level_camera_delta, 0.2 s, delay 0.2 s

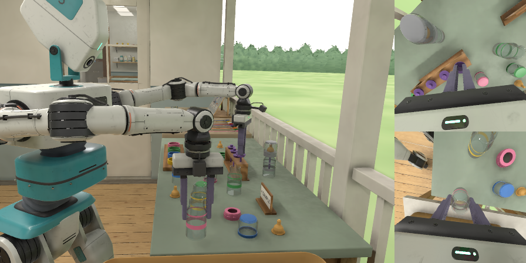R 7 400 785, 0 100 0, 99 0 13, 54. L 199 370 1308, 0 100 0, -37 0 -93, 14. Base. Camera 493, 0 21 98, 100 -2 0

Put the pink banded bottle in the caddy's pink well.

R500416500500500500490 L500419500500500500486 B500500500
